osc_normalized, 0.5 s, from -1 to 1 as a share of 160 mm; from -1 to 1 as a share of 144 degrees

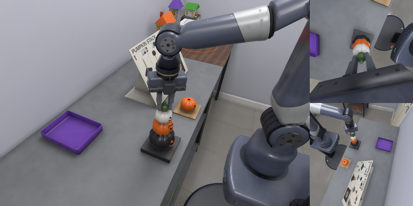R 425 89 208, 0 1 -100, -84 -54 0, 24. Base. Camera 260 574 630, 30 -72 -63, -91 -41 3

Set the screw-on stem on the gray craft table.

[0.000, -0.002, 0.008, -0.001, -0.001, 0.365, 0.77, 0.000, 0.000, 0.000]
